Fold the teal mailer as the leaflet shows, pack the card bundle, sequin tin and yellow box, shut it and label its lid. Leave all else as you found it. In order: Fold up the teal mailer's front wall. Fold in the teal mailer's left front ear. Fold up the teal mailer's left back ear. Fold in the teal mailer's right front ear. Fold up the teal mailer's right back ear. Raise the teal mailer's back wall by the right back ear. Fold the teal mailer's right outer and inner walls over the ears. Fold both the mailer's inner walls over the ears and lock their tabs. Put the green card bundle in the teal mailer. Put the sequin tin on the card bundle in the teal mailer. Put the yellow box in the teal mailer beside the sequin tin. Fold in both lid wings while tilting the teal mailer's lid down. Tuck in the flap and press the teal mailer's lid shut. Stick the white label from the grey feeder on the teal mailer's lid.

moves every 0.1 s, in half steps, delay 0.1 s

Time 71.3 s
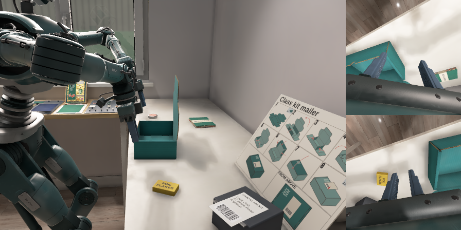C517 R469576442516599501494500600024e442507370 L458578547524597492559492581081e407495608

R458484425498502532500 L436484545518552526500e460504519
R473490455498500520500 L437486547518552526500
L441488542514550524500
L465492528509532515500
L488498512
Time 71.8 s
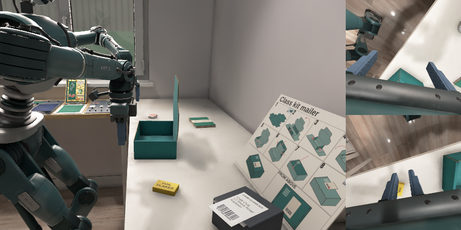C517 R463574432500600500495500600024e434506363 L443574557500600499588500548110e398495613

hold
hold
R500500500 L502500499
B500500499
B501500497
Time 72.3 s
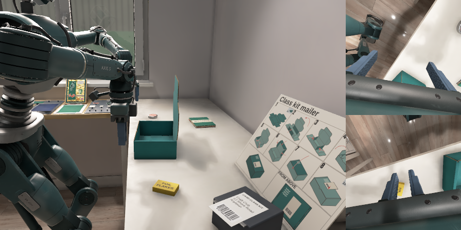C517 R463574432500600500495500600024e434506363 L443574557500600499588501547110e398495612

B503501496
B504501494
B505501492
B506502491
B507503490
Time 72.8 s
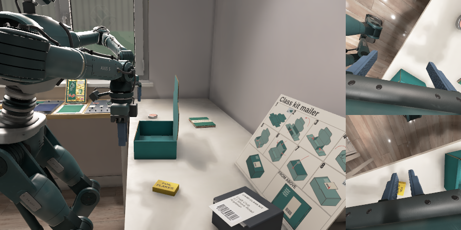C517 R464574430501600500497500600024e433506363 L447574556500600500589500545110e404495613

B507503488
B508502487
B508502486
L500500500 B509503485
B510503485
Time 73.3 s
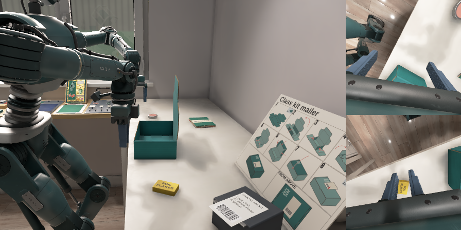C517 R465574427501600500503500600024e431506362 L455574554500600500592500540110e415495613

B510503484
B510503484
B510503484
B510503484
B509503484
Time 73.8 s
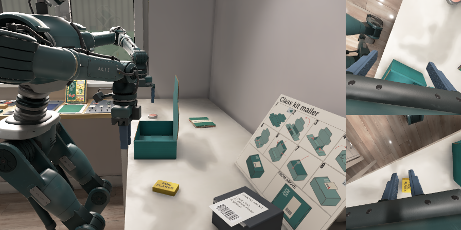C517 R467574424500600500509500600024e429506361 L464574551500600499594500535110e428495612

B509503485
B509503486
B508503487
B507503488
B507502489
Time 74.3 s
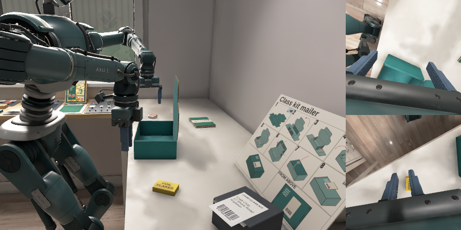C517 R468574421500600500514500599024e427506360 L473574548500600500596500529110e439495611

B506502490
B505501491
B504501493
B503501495
B502501497
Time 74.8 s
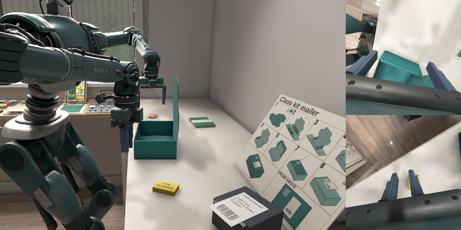C517 R469574419500600500517500599024e426506359 L477574546500600500596500527110e445495610

hold
B501500499
B501500498
B502501497
B503501496
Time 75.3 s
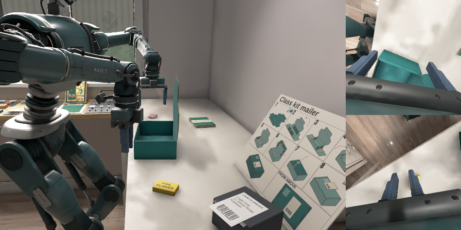C517 R469574419500600500518500598024e425506359 L478574546500600500597500526110e447495610

B504501495
B504501493
B504502493
B504502493
B505502492
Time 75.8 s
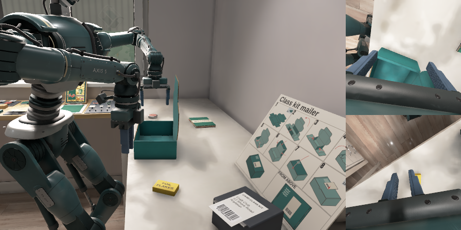C517 R469574418500600500520500598024e425506359 L481574544500600500597500523110e452495609

B505501492
B504501493
B504501494
B503501495
B502501496
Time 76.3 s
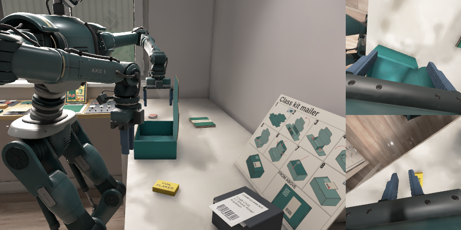C517 R470574416500600500523500597024e424506358 L485574542500600500598501521110e457495608

hold
hold
hold
L535508523501500497500
L572518548502500492500
L585522557501500490500
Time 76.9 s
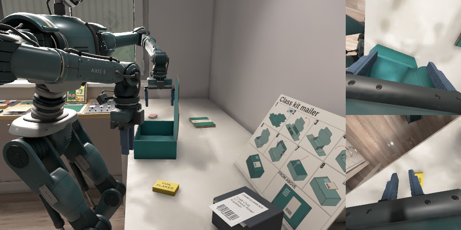C517 R470574416500600500523500597024e423506358 L493576547502600500598498521110e457496608

L585520557501500490500
L584518555504500491500
L584520555504500491500e509504495
L584520555501500490500e514502489
L582520556501500490500e516504488
